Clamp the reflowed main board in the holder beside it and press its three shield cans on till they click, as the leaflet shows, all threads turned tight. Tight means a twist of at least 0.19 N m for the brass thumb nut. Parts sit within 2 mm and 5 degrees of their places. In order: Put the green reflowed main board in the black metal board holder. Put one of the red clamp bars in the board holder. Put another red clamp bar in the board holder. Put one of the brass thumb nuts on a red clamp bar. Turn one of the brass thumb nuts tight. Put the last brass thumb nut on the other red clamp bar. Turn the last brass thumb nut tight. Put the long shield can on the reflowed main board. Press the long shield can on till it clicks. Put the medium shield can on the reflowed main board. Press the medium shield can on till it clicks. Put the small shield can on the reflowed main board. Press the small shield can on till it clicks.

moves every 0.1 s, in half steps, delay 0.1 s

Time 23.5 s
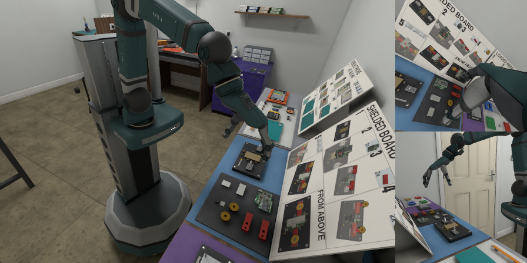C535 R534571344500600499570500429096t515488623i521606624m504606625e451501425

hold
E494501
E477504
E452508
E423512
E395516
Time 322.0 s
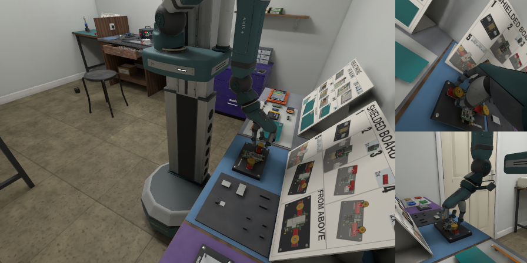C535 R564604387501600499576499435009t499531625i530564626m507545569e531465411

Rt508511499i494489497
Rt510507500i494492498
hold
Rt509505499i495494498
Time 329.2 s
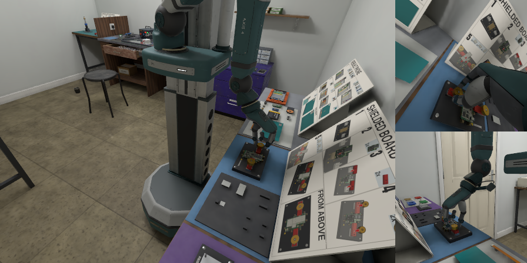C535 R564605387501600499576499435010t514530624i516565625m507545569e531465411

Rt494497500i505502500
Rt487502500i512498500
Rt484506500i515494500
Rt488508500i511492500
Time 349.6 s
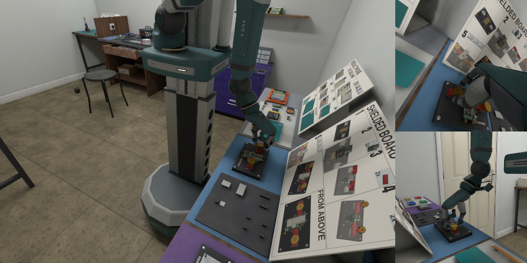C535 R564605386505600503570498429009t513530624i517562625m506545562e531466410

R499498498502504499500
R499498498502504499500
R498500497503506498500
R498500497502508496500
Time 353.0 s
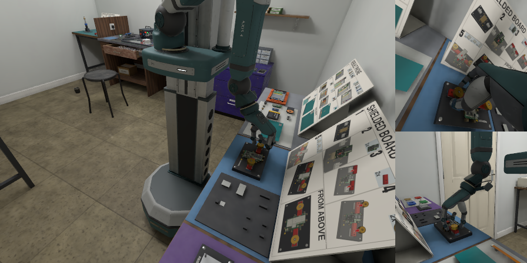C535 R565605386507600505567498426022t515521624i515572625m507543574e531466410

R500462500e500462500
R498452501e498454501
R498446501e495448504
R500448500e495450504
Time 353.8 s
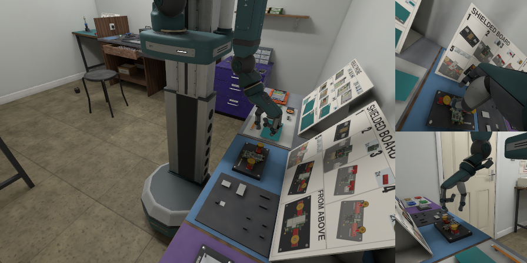C535 R565585386507600505567498426022t515521624i515572625m507543574e530446410

R498460501e502460499
R500458500e502458499
R500456500e500456500
R500456500e500458500
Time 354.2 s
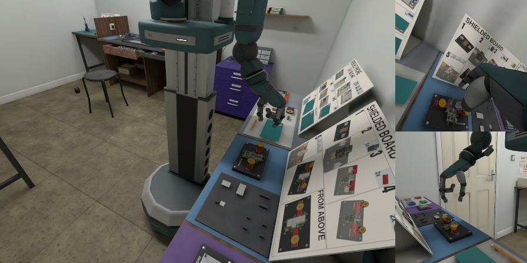C535 R565578386507600505567498426022t515521624i515572625m507543574e530440410

R498462501e502462499
R498472501e506472495
R500486500e506484495
hold
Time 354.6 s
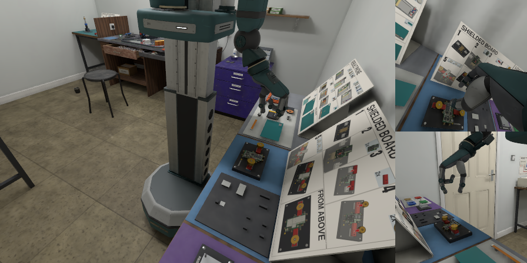C535 R565571386507600505567498426022t515521624i515572625m507543574e531431409

hold
hold
hold
R487504490500504500500t500502500i500498500
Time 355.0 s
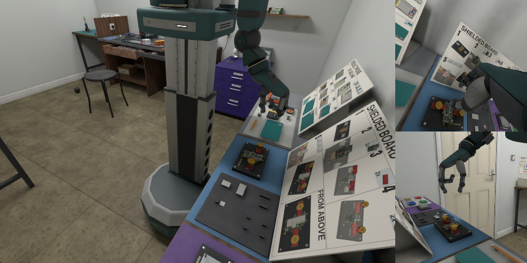C535 R565571386507600505567498426022t515521624i515572625m507543574e531431409

R473508478500510500500
R457510465500514500500t501507499i501493499m500500498
R445512454500518500500t500501500i500499500m499500500
R428514447500524500500t500505499i500495499m500500499
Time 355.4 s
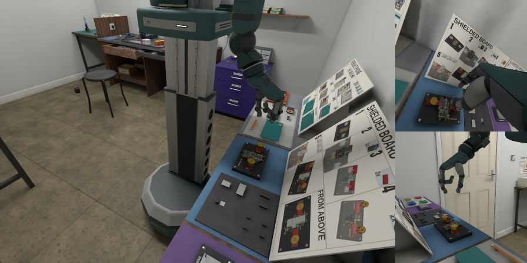C535 R557573380508600504560499420015t515526624i516568625m506543573e527433404

R414516440500528500500t499500500i499500500m500500501
R405516442500530500500t500504499i500495499m500500499
R402514449500530500500t500499500i500500501m500500501
R397514455500530500500t501504500i501496500m500500499
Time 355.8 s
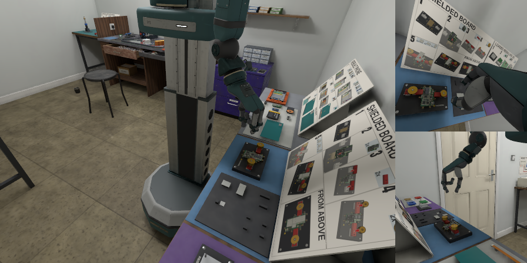C535 R538576368509600503541499409012t515528623i515566625m506543573e517436394

R397512458500530500500t500498501i500502501m500500502
R396510464498528501500
R393512469498528501500
R393514476500530500500
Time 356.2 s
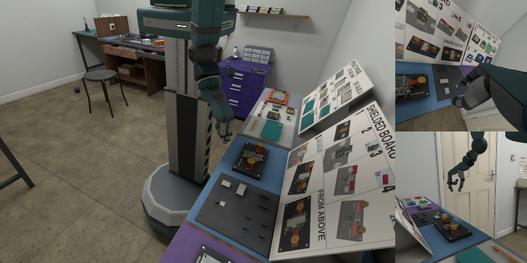C535 R520578362510599501524499403014t515527624i516567626m506543574e507438387

R393514482500530500500t500499500
R392512488498530501500
R391512493500530500500
R395510498500530500500
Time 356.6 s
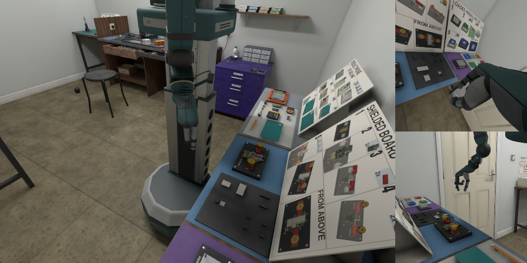C535 R496582359511599499499499400015t515526624i515568626m506543575e488442380

R397510504500530500500
R397508511498528501500
R399508517498528501500
R402508523500530500500
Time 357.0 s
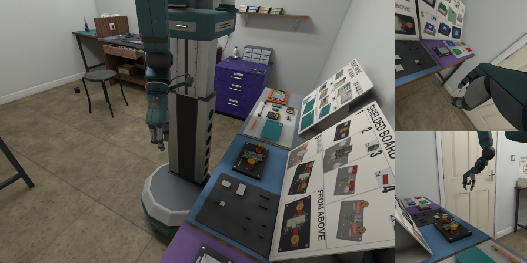C535 R475584360510599496478498402015t515526624i515568626m506543575e472445379

R405510528500530500500
R406510532500530500500
R410510537500530500500
R412510543500530500500
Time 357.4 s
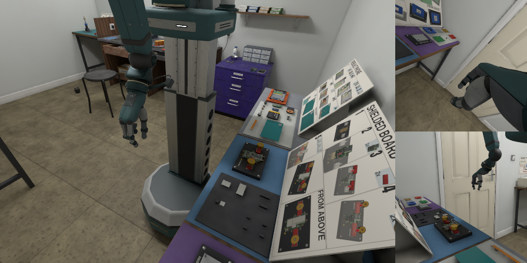C535 R457586367510599494457499410015t515526624i515568626m506543575e455448380

R414510549501528502500
R419510552501528502500
R423510554500530500500
R427510556500530500500
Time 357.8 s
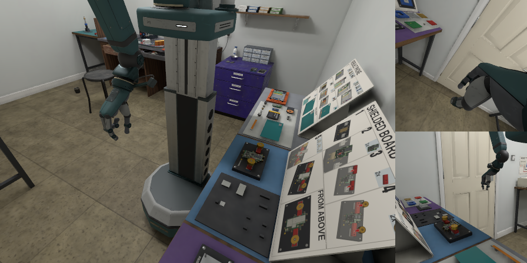C535 R440588377509599492439499421015t515526624i515568626m506543575e439451386

R431510561500530500500
R436510565500530500500
R441510568500530500500
R445510570501528502500
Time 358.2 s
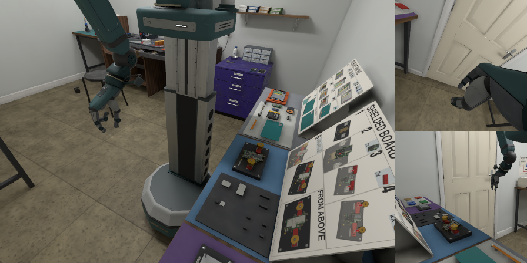C535 R427590390507599490423499437015t515526624i515568626m506543575e424455395

R449510572500528503500
R455510575500530500500
R459508577500530500500
R463508577500530500500
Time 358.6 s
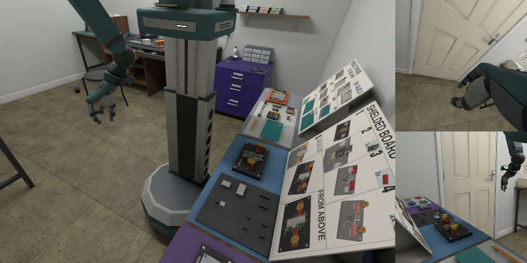C535 R418592405505599488411499454015t515526624i515568626m506543575e411459407

R469508577500530500500
R474508578500530500500
R477508578500530500500
R482508577501530502500
